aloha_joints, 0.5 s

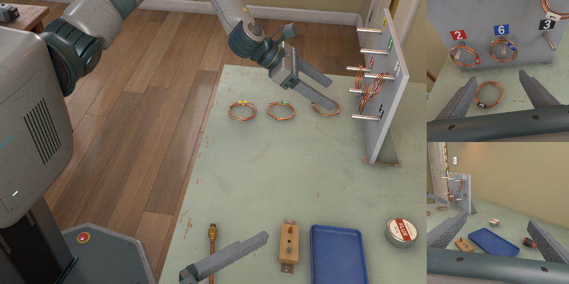R joints 33 17 -4 124 -115 69 -10, 643 -87 181, 59 80 -7, 80 -59 -6, 128. L joints -25 110 6 128 23 -49 -80, 620 508 76, 82 19 -54, 23 -97 1, 88. Torso joints 529. Camera 638 -363 685, -26 68 -69, 93 35 0
[-0.435, 1.924, 0.108, 2.238, 0.409, -0.847, -1.404, 0.69, 0.570, 0.295, -0.068, 2.166, -2.008, 1.205, -0.168, 1.00, 0.529]

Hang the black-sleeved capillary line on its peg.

[-0.429, 2.336, -0.089, 2.010, 1.219, -0.467, -1.715, 0.74, 0.571, 0.295, -0.068, 2.168, -2.009, 1.207, -0.166, 1.00, 0.528]
